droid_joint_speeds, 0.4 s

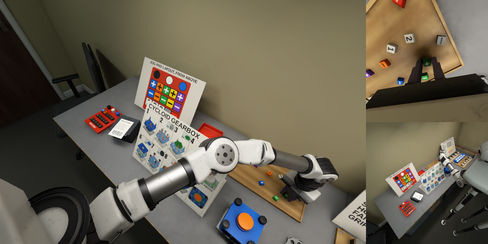R joints 15 97 123 47 60 72 -35, 805 -387 24, -1 0 -100, -33 -95 1, 25. Torso joints 684. Base. Camera 336 -193 727, 53 42 -74, 64 -77 2

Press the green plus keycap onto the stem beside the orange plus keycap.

[0.00, 0.00, 0.00, 0.00, 0.00, 0.00, 0.00, 0.91, 0.000, 0.000, 0.000, 0.000]
